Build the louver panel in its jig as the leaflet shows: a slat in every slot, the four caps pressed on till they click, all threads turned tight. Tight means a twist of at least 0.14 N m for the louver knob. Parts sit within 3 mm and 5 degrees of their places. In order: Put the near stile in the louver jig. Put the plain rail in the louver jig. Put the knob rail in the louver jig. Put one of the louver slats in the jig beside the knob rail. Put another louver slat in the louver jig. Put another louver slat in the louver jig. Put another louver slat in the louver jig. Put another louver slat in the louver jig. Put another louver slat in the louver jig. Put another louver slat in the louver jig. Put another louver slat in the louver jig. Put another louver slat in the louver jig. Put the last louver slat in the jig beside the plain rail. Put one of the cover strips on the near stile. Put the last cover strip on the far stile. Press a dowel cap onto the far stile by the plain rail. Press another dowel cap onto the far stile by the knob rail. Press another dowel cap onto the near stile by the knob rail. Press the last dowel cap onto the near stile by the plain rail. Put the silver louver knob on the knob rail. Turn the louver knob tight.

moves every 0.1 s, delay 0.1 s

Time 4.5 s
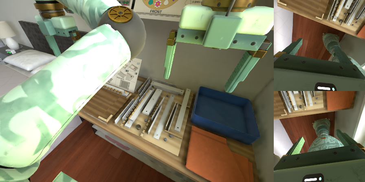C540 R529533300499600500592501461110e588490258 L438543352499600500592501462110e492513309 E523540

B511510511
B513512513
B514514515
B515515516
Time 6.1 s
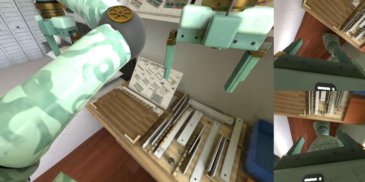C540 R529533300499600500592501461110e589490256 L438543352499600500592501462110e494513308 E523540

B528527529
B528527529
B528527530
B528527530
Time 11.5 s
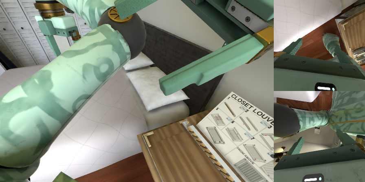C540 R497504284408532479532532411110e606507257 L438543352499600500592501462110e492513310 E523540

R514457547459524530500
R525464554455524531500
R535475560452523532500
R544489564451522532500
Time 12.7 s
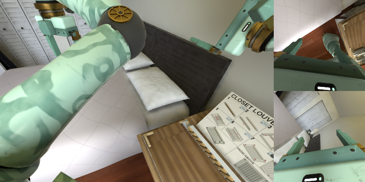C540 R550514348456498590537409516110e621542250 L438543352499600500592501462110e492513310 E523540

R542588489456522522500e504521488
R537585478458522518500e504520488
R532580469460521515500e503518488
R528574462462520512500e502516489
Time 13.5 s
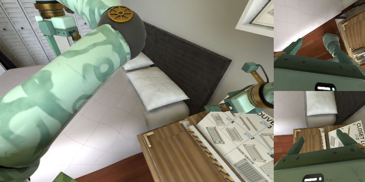C540 R579580327488581558591486540110e624559238 L438543352499600500592501462110e492513310 E523540

R516534456476513501500e500510491
R514528459478511500500e500509491
R512523463481508498500e500508493
R511518467484507498500e500507493
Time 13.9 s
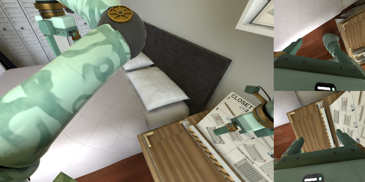C540 R586596308493596528597500525110e625564233 L438543352499600500592501462110e492513310 E523540

R510514472486506498500e500505494
R509511476489505498500e500504495
R507509480491503498500e500504495
R506507484493502498500e500503497
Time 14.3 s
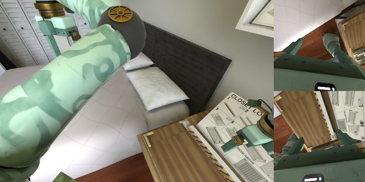C540 R590602296497600508599501516110e625566229 L438543352499600500592501462110e492513310 E523540

R504504489495502498500e500501498
R502503493496501499500e500501499
R501501497
hold
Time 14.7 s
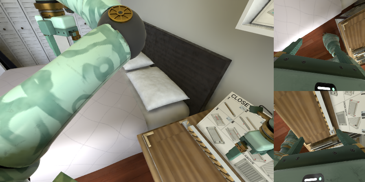C540 R592604291500600500599500513110e625567228 L438543352499600500592501462110e492513310 E523540

hold
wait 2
R499499499
hold
hold
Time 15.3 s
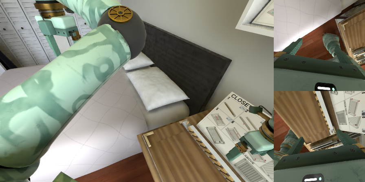C540 R592604291500600500599500513110e625567228 L438543352499600500592501462110e492513310 E523540

hold
E492502
E470509
E437519
E404530
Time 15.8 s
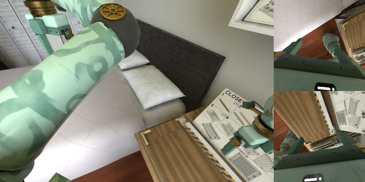C541 R588604297500600500598500520110e625567237 L430542348499600500595501468110e487513309 E519542

E379537
E369540
E375538
E396532
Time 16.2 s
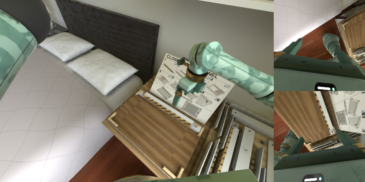C550 R544601334500600500576500565110e605564299 L382539302499600500598501518110e449510296 E490550

E430522
hold
hold
hold
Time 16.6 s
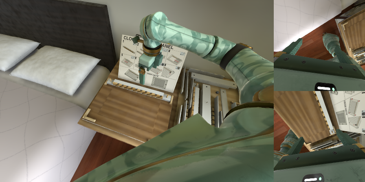C555 R512599344500600500553500585110e581562329 L366538265499600500589501546110e433508280 E473556

hold
hold
hold
R501500500500500500460
R503501500500497500460
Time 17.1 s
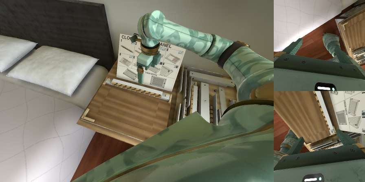C556 R511599345500600500552500585109e580562330 L366538264499600500588501547110e432508279 E472556

R507503500500494500460
R512505501501489500473
R516508501501484500500
R518509500500482500500
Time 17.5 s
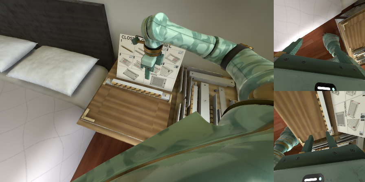C556 R514601345500600500541500591043e582563329 L366538264499600500588501547110e432508279 E472556

R519510500500481500500e514510487
R520511500500481499500
R520511499500481499500
R521511498500481500500
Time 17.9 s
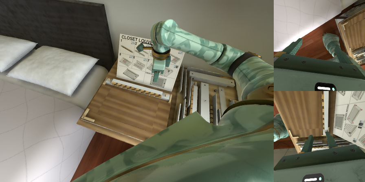C556 R523606345500600500514500599043e589567323 L366538264499600500588501547110e432508279 E472556

R521512498500481500500
R522512497500481499500e517506483
R523512496500481499500
R524514495500481500500
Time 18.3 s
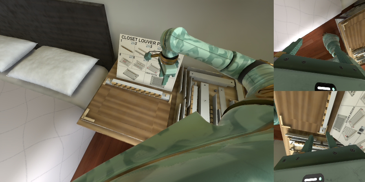C556 R532612344500600500485500599043e596569316 L366538264499600500588501547110e432508279 E472556

R525515493500481500500
R527516491501480499500
R527516490501480499500e521497477
R528517489500481500500e521496475
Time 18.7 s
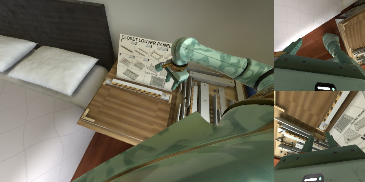C556 R543619341500600501457500590043e606569308 L366538264499600500588501547110e432508279 E472556

R530518487500481500500e522492474
R531519486500480500500e521491473
R531520485500480499500e519493471
R532521483500481499500e515498467
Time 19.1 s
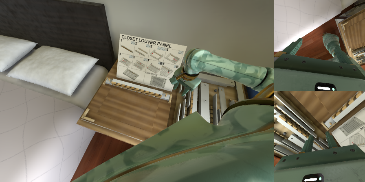C556 R556627336499600501433499574043e615566296 L366537264499600500588501547110e432508279 E472556

R533522481499481499500e512505462
R535523480499481499500
R536523481500481499500
R535524481500481499500
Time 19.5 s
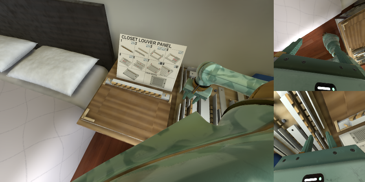C556 R571636328500600500415499552043e621567280 L366538264499600500588501547110e432508279 E472556

R531524482500483499500
R521523487500488499500e497509475
R511519493500494500500
R504511498500498500500
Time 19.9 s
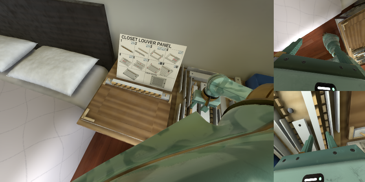C556 R582647322500600500406500533043e621570265 L366538264499600500588501547110e432508279 E472556

hold
hold
hold
R500505500
R499511501
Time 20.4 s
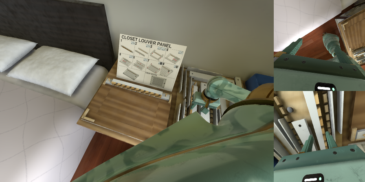C556 R583648322500600500405500532043e621571264 L366538264499600500588501547110e432508279 E472556

R500514501499501501500
R500514501
R500515500500500500500
R500514499
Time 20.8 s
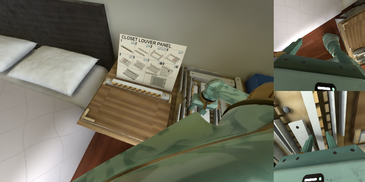C556 R582654322499600499405499533043e619574264 L366538264499600500588501547110e432508279 E472556

R500512499e494510496
R500510500
R500506500
R500502500500500500460
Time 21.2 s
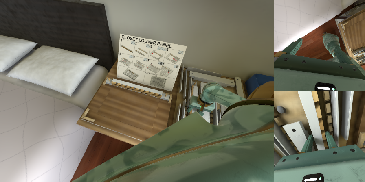C556 R582660322499600500405500532043e617578264 L366537264499600500588501547110e432508279 E472556

R500500500500500500460
R500499500501500500460
hold
hold
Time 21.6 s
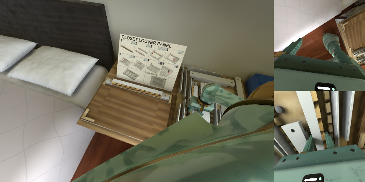C556 R582660322499600500405499532036e616578264 L366537264499600500588501547110e432508279 E472556

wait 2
R499492500
R499482500
R500471500500500500500
R497464500499501500500
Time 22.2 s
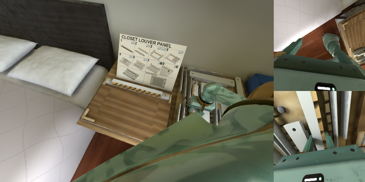C556 R582657322499600500405499533036e618576264 L366537264499600500588501547110e432508279 E472556

R484465500499506500500
R470473501500512500500e501496517
R460485502500515500500e494507523
R455494501500517500500e489514527
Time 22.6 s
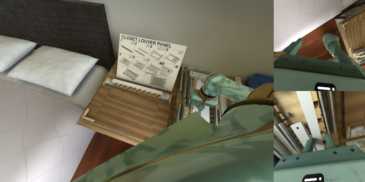C556 R576643322500600500409500542036e621570268 L366537264499600500588501547110e432508279 E472556

R454498501500518501500e484518527
R454499500500518501500e480523523
R454499498500518501500
R454499497500518501500
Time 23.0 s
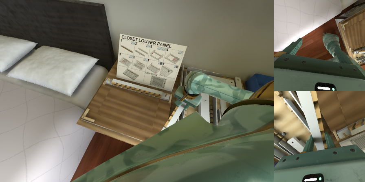C556 R556642323500600500423500564036e614578280 L366538264499600500588501547110e432508279 E472556

R455499497500518501500
R455499496500518501500e465529511
R455499494500518501500e462529509
R455499493500518501500e461525509
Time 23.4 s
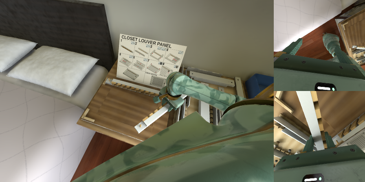C556 R537642321500600500444500583036e600590287 L366538264499600500588501547110e432508279 E472556

R455499492500518501500e461521508
R456499491500518501500e460519506
R456499490500518501500e459517504
R456499489500518501500e458515503
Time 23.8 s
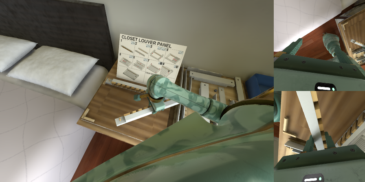C556 R517642318500600500468500595036e583600290 L366538264499600500588501547110e432508279 E472556

R456499488500518501500e458512501
R457499487500518500500e458510498
R457499486500518500500
R457499485500518501500
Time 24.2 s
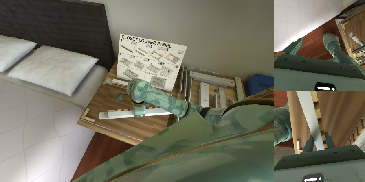C556 R498642313500600500496500600036e565606290 L366538264499600500588501547110e432508279 E472556

R458500484500517501500
R459502484500517501500
R466511486500514501500
R474519490500510501500
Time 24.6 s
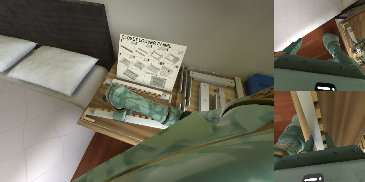C556 R479643307500600500523500597036e547608287 L366538264499600500588501547110e432508279 E472556

R486522494500506501500
R496519498
R500511500
hold
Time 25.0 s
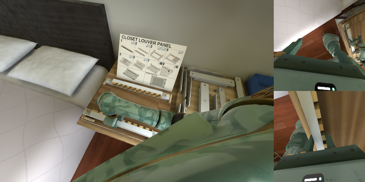C556 R472651304499600500533500594036e542608286 L366538264499600500588501547110e432508279 E472556

hold
hold
R501500499499500499500
R501502499
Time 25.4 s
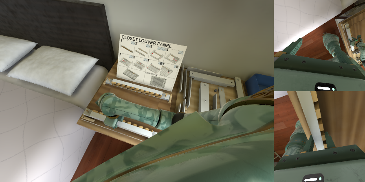C556 R472652304499600500533500595036e542608286 L366538264499600500588501547110e432508279 E472556

R500504499499500499500
R501506500
R501506500
R500506499
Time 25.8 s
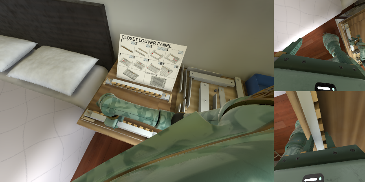C556 R472655304500600499533501594036e542608286 L366538264499600500588501547110e432508279 E472556

R500505499
R500505499
hold
R500502499500500500512
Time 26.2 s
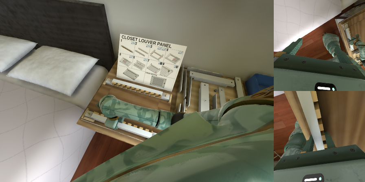C556 R472657304500600499532501595036e542608286 L366538264499600500588501547110e432508279 E472556

hold
hold
hold
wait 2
R501490500
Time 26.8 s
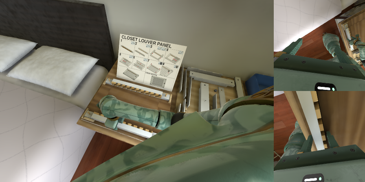C556 R472658304500600499532501595048e542608287 L366538264499600500588501547110e432508279 E472556

R500480501
R500470504
R500464512500500500510
R500472530
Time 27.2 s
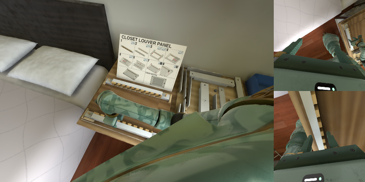C556 R472648305500600499532501595048e541608286 L366538264499600500588501547110e432508279 E472556

R501483547500500499500
R504489554
R507489555
R513487553
